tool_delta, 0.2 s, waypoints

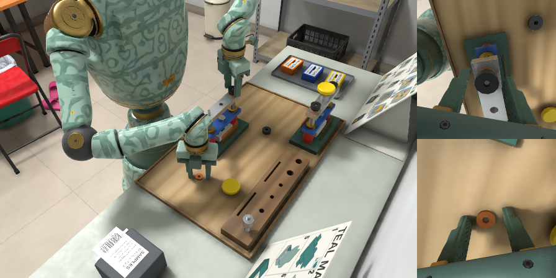R -56 801 645, 0 100 -1, 99 0 -13, 42. L 53 650 867, 0 100 1, 49 1 -87, 44. Base. Camera 822, -3 71 70, 100 4 0

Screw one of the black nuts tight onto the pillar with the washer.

R499500500499500500500 L500501500500500497500 B500500500
